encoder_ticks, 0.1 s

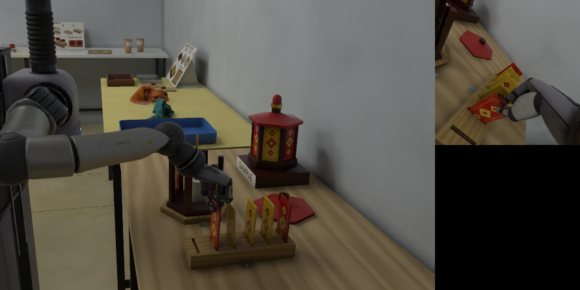R joints 132 92 48 119 -110 -52 29, 472 -312 128, 8 1 -100, 99 8 8, 0, tips 13 31 104, 14 44 105, 5 37 62, -8 34 55. Torso joints 731. Base. Camera 343 -1185 564, 13 94 -31, 99 -13 4
3548,3100,2590,3400,792,1451,2375,0,13,31,104,14,44,105,5,37,62,-8,34,55,731,0,0,2048

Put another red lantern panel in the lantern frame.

3550,3097,2592,3399,796,1449,2375,0,14,41,101,16,35,102,5,37,59,-8,34,52,731,0,0,2048
